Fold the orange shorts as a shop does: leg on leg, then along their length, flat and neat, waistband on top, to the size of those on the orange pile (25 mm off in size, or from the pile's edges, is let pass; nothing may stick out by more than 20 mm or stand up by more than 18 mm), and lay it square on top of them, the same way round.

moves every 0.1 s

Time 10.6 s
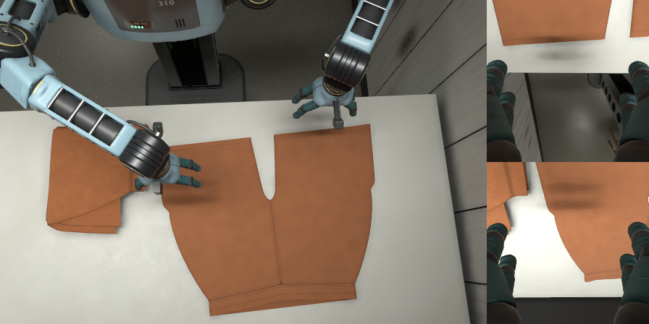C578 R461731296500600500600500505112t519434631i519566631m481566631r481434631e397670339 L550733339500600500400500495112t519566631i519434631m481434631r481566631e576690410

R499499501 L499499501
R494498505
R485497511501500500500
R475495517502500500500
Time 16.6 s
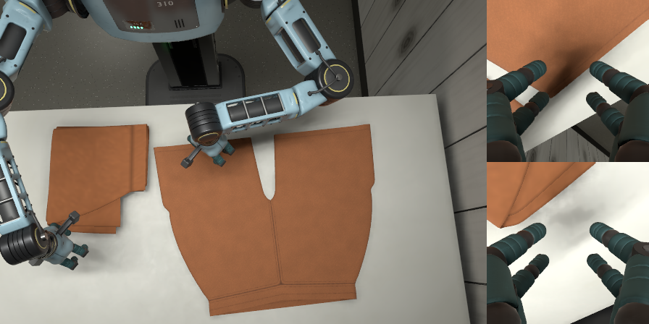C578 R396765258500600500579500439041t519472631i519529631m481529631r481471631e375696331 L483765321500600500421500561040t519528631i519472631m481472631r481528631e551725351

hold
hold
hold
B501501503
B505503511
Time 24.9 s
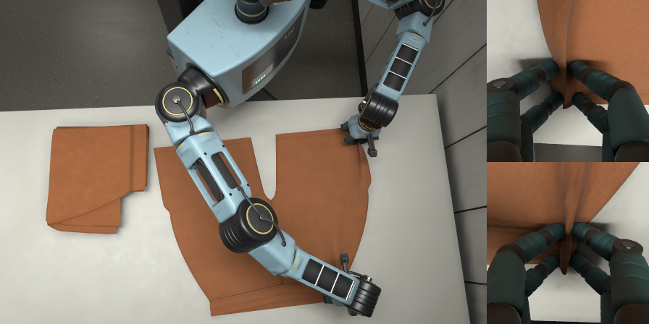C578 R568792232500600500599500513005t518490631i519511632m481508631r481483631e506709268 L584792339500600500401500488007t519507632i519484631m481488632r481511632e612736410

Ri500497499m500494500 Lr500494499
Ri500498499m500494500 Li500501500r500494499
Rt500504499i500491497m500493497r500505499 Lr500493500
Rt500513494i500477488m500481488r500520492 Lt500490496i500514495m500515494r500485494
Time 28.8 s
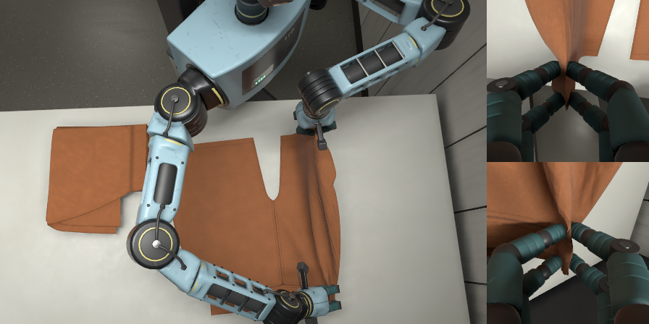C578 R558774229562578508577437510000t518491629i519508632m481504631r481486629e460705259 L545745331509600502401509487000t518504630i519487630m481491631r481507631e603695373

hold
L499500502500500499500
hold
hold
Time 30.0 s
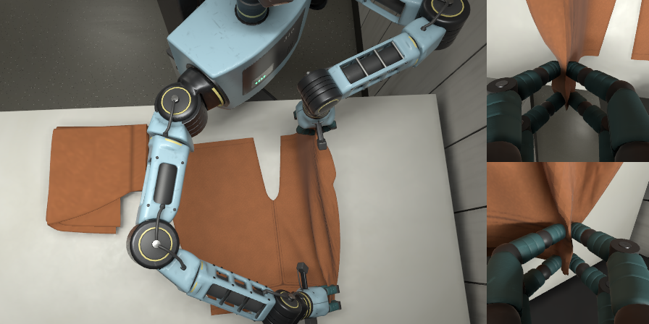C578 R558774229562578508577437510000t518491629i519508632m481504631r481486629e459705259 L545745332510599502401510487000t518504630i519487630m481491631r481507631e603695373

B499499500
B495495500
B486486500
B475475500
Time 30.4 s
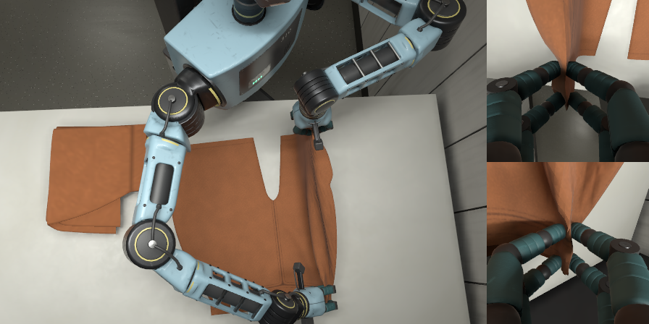C578 R554774229562578508578438510000t518491629i519508632m481504631r481486629e456705259 L542745331509600502401509487000t518504630i519487630m481491631r481507631e600695373

B466465500
B460458500
B456455500
B455454501
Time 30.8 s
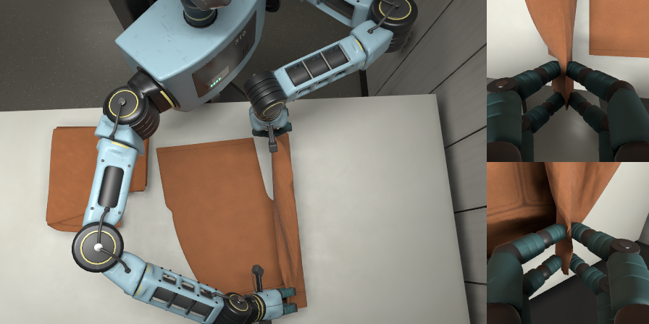C578 R528774227562578508577437510000t518491629i519508632m481504631r481486629e434705258 L516745330510599502401510487000t518504630i519487630m481491631r481507631e577695371

B458457501
B463462500
R502499502 B471470500
L502500502 B480479500
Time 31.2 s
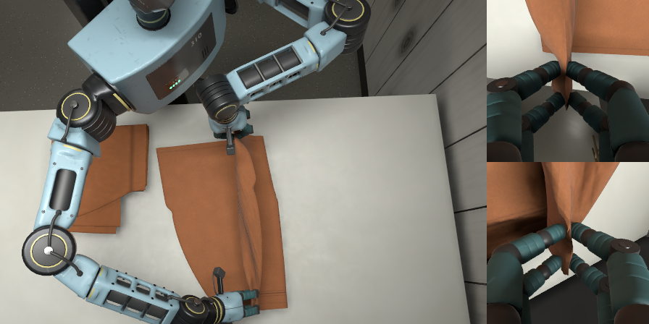C578 R508774226562578508577437510000t518491629i519508632m481504631r481486629e412705256 L495745328510599502401511487000t518504630i519487630m481491631r481507631e555695370

B490490500
hold
hold
hold
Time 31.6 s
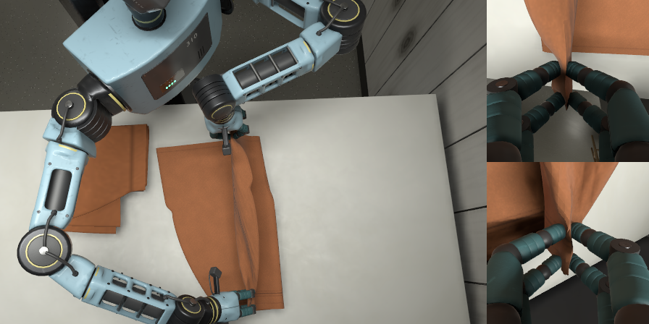C578 R507774226562578508577438510000t518491629i519508632m481504631r481486629e409705256 L495745328510600502401510487000t518504630i519487630m481491631r481507631e552695370

hold
hold
hold
hold
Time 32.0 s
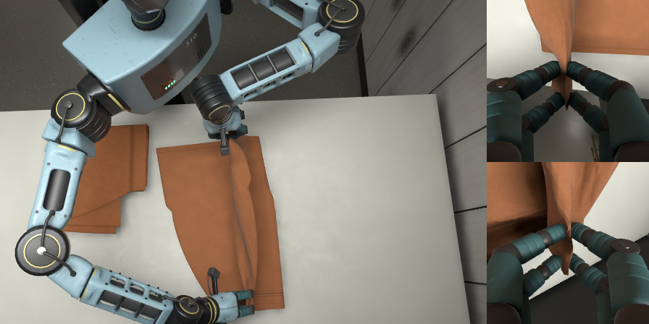C578 R506774226562578508577437510000t518491629i519508632m481504631r481486629e408705256 L494745328510599502401510487000t518504630i519487630m481491631r481507631e551695370

hold
hold
hold
hold
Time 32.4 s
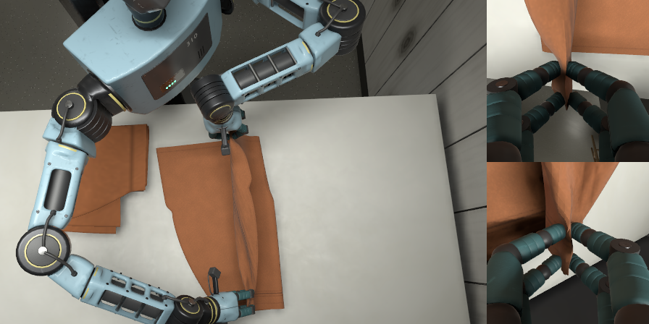C578 R507774226562578508577437510000t518491629i519508632m481504631r481486629e408705256 L494745328510599502401510487000t518504630i519487630m481491631r481507631e551695370

hold
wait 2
R502499502 L501499502 B500499499
R505499503 L503499503 B499498498
R509499504500499500500 L506499504500499500500 B498497496
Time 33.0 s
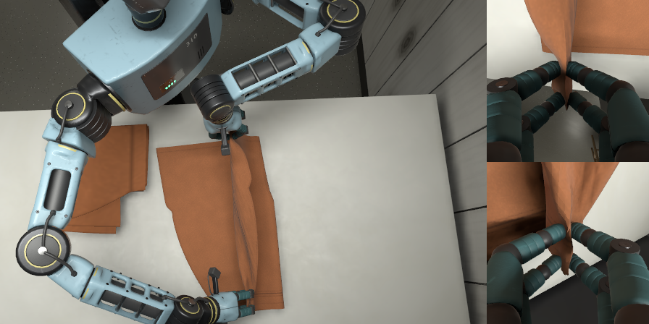C578 R507774226562578508577437510000t518491629i519508632m481504631r481486629e408705256 L494745328510599502401510487000t518504630i519487630m481491631r481507631e551695370

R512499506 L508499506 B497495495
R516498507500498500500 L511499507500498500500 B496493493
R520498508 L513500508500498500500 B495492492
R524499509500498500500 L516500508500498500500 B494491491
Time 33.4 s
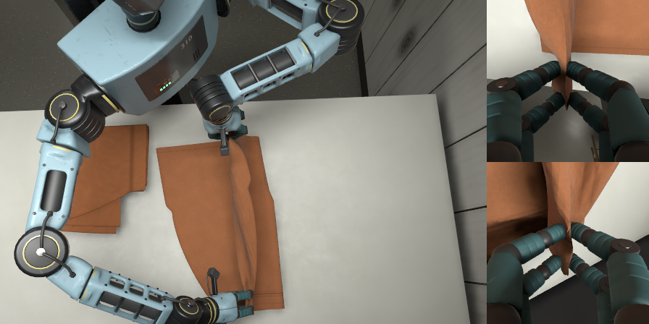C578 R506774226562578508577438510000t518491629i519508632m481504631r481486629e407705255 L493745328510600502401510487000t518504630i519487630m481491631r481507631e551695370

R528499511499498500500 L518500510500498499500 B493490490
R531499512499497500500 L521499511500497499500 B493488488
R532499513499497499500 L522499512500496499500 B492487487
R534499513500497499500 L523499512500496500500 B492487487
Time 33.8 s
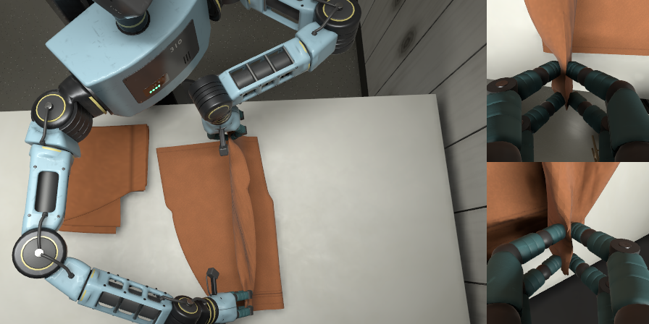C578 R505774225562578508578438510000t518491629i519508632m481504631r481486629e406705254 L493745328510599502401510488000t518504630i519487630m481491631r481507631e549696371

R536499514500497499500 L525499513500497500500 B491487486
R539498516500497500500 L526499514500497500500 B491486486
R540498516500496500500 L527499514500496500500 B491485485
R540499516500496500500 L526499514500496500500 B491485485
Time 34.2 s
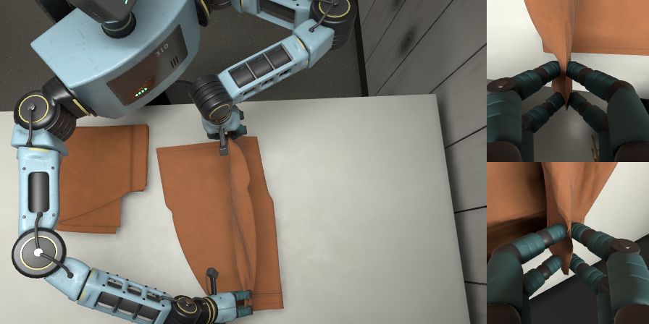C578 R505774226562578508578438510000t518491629i519508632m481504631r481486629e406706254 L493745328510600501401510487000t518504630i519487630m481491631r481507631e547697374

R539499515500496500500 L526500513500496500500 B491485485
R539499515499497499500 L526500514500497499500 B491486486
R538499515499497499500 L526499514500496499500 B491486486
R538499515499497499500 L525499514 B491486486
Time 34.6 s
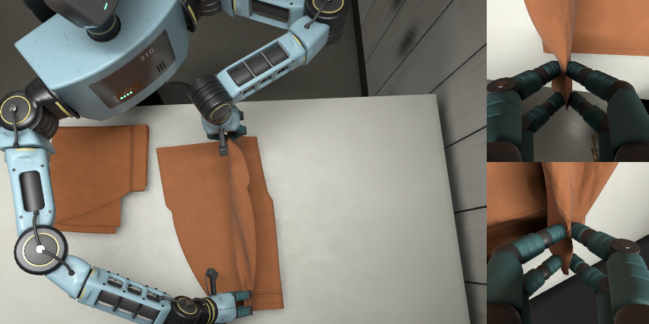C578 R505774226562578508577438510000t518491629i519508632m481504631r481486629e406708256 L493745328510599501401510488000t518504630i519487630m481491631r481507631e545699377

R536498514500497500500 L524499513501496500500 B492487487
R533499513500497500500 L522499511 B492488488
R531499512 L521500510500497500500 B493489488
R529499511500498500500 L519500510500497500500 B494490489
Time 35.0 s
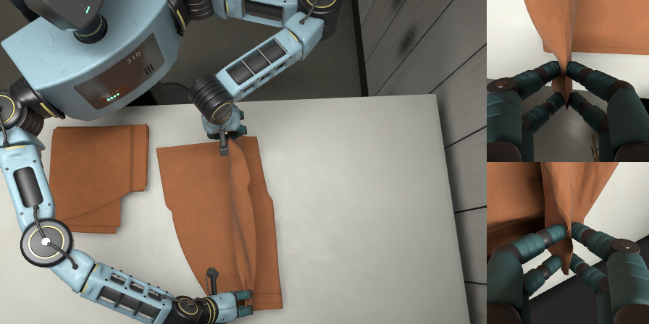C578 R505774226562578508578438510000t518491629i519508632m481504631r481486629e407711259 L493745328510600502401510487000t518504630i519487630m481491631r481507631e541700380

R525499510500498499500 L516499509 B495491491
R521500509 L514499508500498499500 B495492493
R517499507499499499500 L512499507 B496493494
R513499506499499500500 L509499506500499499500 B497495495
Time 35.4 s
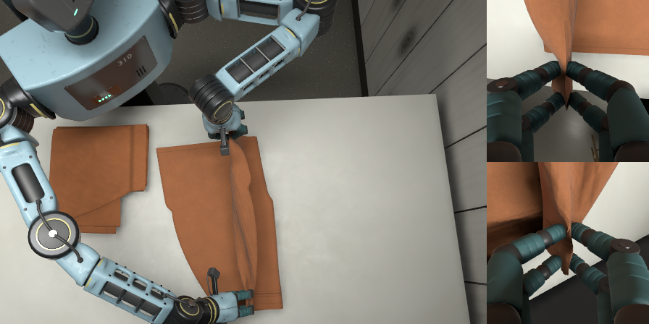C578 R506774226562578508577437510000t518491629i519508632m481504631r481486629e409713263 L493745328510599502401510487000t518504630i519487630m481491631r481507631e539700383

R509499505 L506500504500499500500 B498497496
R506499503 L504500503
hold
R500499501
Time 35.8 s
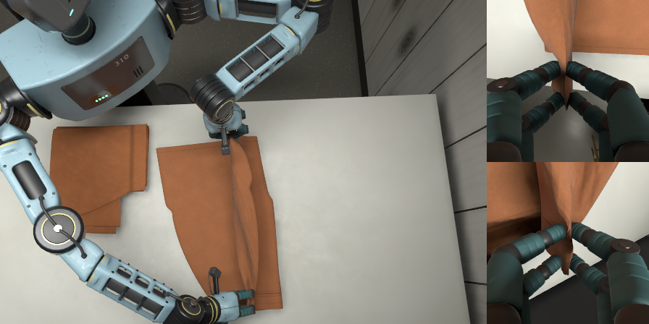C578 R507774226562578508578438510000t518491629i519508632m481504631r481486629e411714265 L494745329510599502401510487000t518504630i519487630m481491631r481507631e538701384

hold
hold
hold
hold
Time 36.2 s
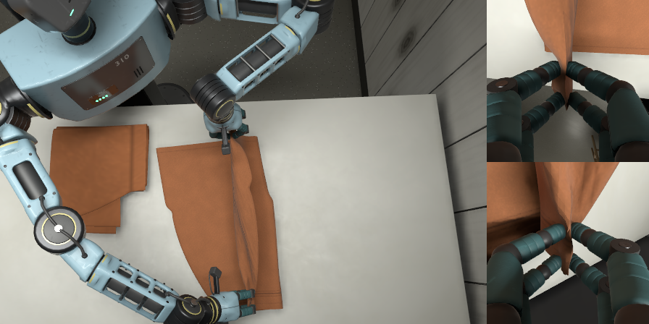C578 R507774226562578508577438510000t518491629i519508632m481504631r481486629e411714265 L494745329510599502401510487000t518504630i519487630m481491631r481507631e539701384

hold
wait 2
R497500501 L493503500500500498500
R495502501500500499500 L487507499501500496500
R494504500500500498500 L480511498501500493500
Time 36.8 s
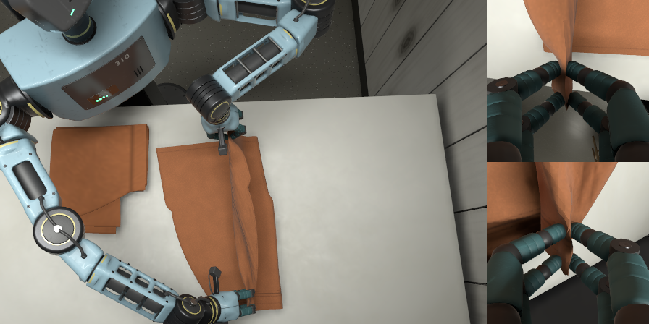C578 R507774226562578508577438510000t518491629i519508632m481504631r481486629e411714265 L493746328512599502402512487000t518504630i519487630m481491631r481507631e538701382

R492505499500500497500 L476513497501500492500t500478486e491493467
R492505499501500497500 L473515496501500491500e488487463
R491506499501500497500 L472517496501500490500e485488459
R491506500501500497500 L470519496501500489500e478483454
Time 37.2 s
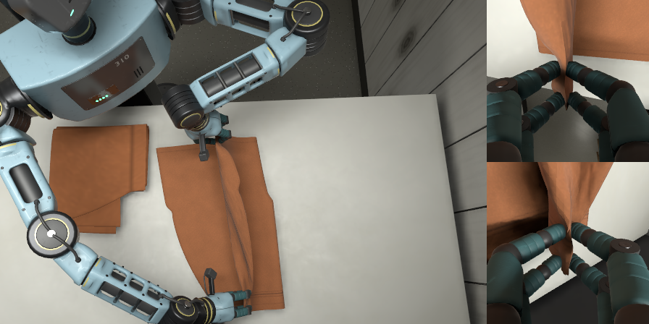C578 R504776225565576508575435510000t518491629i519508632m481504631r481486629e407715263 L484752327523597504404523488000t518504630i519487630m481491631r481507631e534698370

R491508499500500497500 L469521496501500489500e474486452
R490508499500500497500 L468523496501500489500e468487451
R490508499500500497500 L468524496501500488500e463487451
R490509499501500496500 L469526496501500488500e458493452
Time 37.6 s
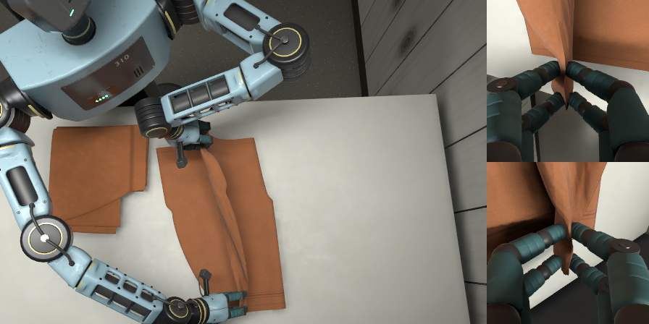C578 R502779225567574509573432510000t518491629i519508632m481504631r481487629e404717261 L474760325536593505408536488000t518504630i519487630m481491631r481506631e524693353

R491509499501500496500 L470527496501500488500e457502455
R491509498500500496500 L472529496501500488500e457514459
R492509499500500497500 L473530497501501488500e457522463
R492509499500500497500 L474531497501501488500
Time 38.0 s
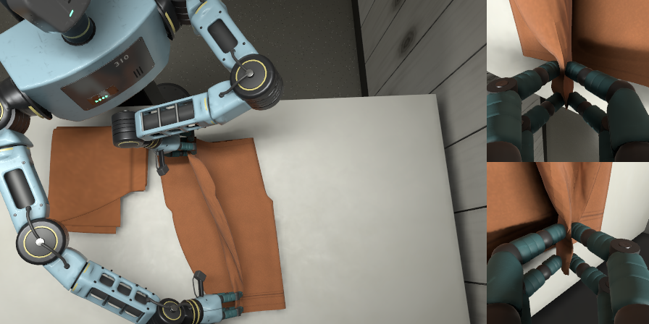C578 R499782224570571509570430509000t518491629i519508632m481504631r481487629e400720261 L466768323548588507413548489000t518503630i519487630m481491631r481506631e510696338

R493508499500500497500 L475530497501501489500
R493509500501500497500 L477530498500500489500
R493509500501500497500 L479529498500500490500
R494508500500501497500 L482527498500500491500
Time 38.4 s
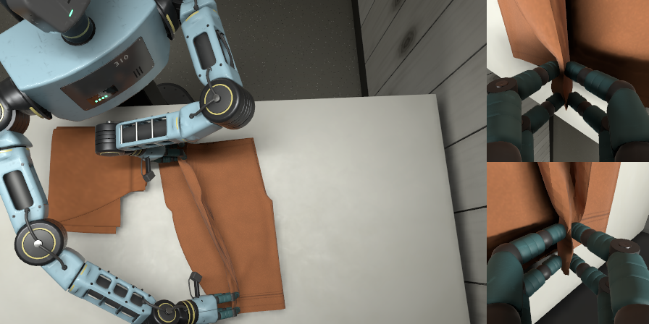C578 R497786223572568510568427509000t518491629i519508632m481504631r481487629e398723260 L458779322560579508421561490000t518503629i519487631m481491631r481506631e495703330

R494507500500501497500 L483525498501500492500
R495506500 L486522498501500493500
R496505500500500498500 L488519499500501493500
L492513500r500467475
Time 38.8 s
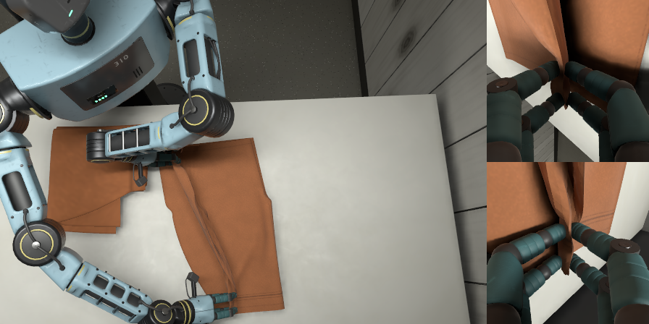C578 R495788223574566509566425509000t518491629i519508632m481504631r481487629e396725260 L453787321567573509427568491000t518503629i519487631m481491631r481506631e484709326

hold
L498502501500500500500
L500500501
hold
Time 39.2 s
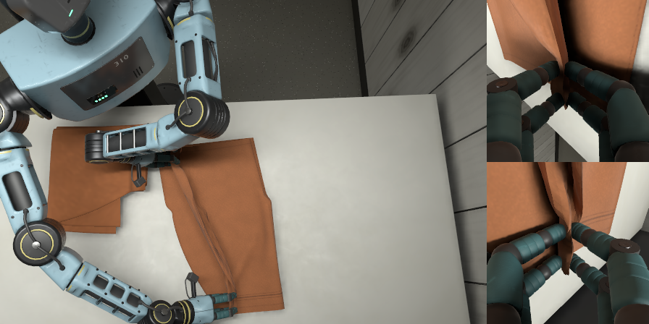C578 R495788223574566509565425509000t518491629i519508632m481504631r481487629e396725260 L453788321568573509428568491000t518503629i519487631m481491631r481506631e481711326

hold
Le504506501
Le511520504
Le514530506
R500499501r500531481 Le514534508
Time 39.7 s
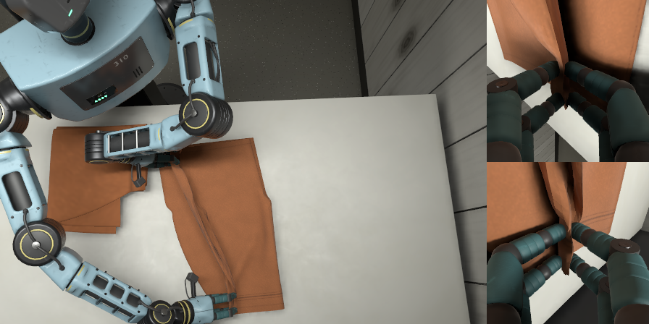C578 R495788223575566509565425509000t518491629i519508632m481504631r481487629e396725261 L453788321568573509427568491000t518503629i519487631m481491631r481506631e484715327

Rt500516492i500470480m500472480r500526486 Lt500484490i500529483m500528482r500473481
Rt500501498i500491493m500494493r500509496 L500499502t500502498i500511494m500509494r500493494
R499498501t500486502i500513499m500516499r500491501 Lt500519502i500492500m500488500r500515500e501499500
R500497502t500482502i500519500m500522500r500486502 L500498501t500523502i500486501m500482501r500520501e498492498
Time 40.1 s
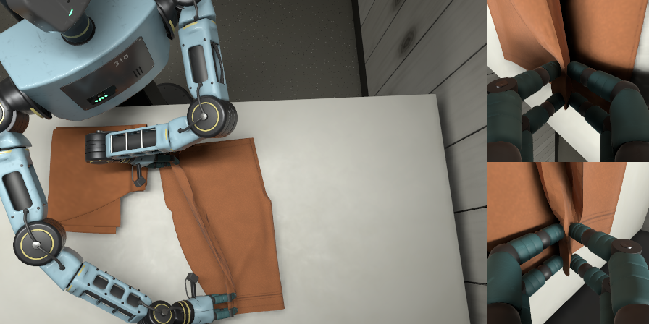C578 R495788223575566509565425509005t518488629i519509630m481508630r481487629e396725261 L453788321568573509428568491004t518508629i519488629m481490629r481509630e486721328

R500497502t500482502i500522500m500523500r500483502 L500498501t500522502i500482502m500480502r500522501e497489497
R500496502t500491501i500513501m500514501r500490502 L500497501t500510500i500489501m500488501r500513500e497488497
R499496502t500498500i500505500m500504500r500496501 L500497501t500502500i500496500m500496500r500505500e498491498
R498496501 L499496501r500499500
